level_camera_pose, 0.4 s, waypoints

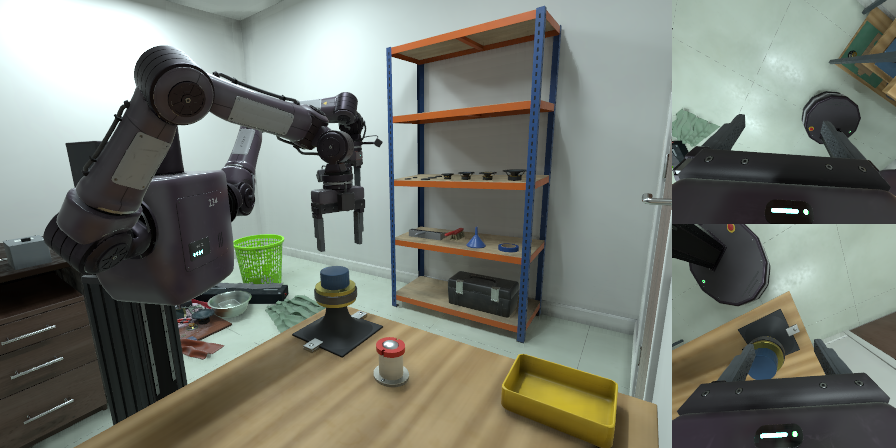R -2 206 762, -1 100 0, 88 1 48, 85. L 53 134 1187, 0 100 0, -27 0 -96, 110. Base. Camera 385, -1 21 98, 100 5 0
R500551440499600500588501548085 L513533547500600500473500404110 B500500500

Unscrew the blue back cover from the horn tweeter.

R498552437500600500596500473085
